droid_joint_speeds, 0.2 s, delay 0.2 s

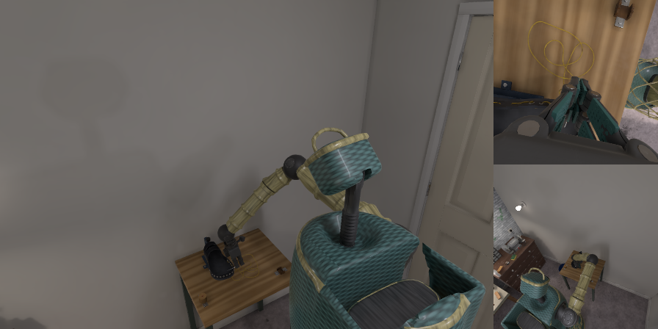R joints 103 -3 42 87 -73 -57 168, 700 100 103, 0 -23 -97, -100 0 0, 1. Torso joints 790. Camera -470 522 1313, 82 -35 -45, -42 -91 -5

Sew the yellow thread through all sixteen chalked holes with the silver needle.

[0.00, 0.00, 0.00, 0.00, 0.00, 0.00, 0.00, 0.90, 0.000]
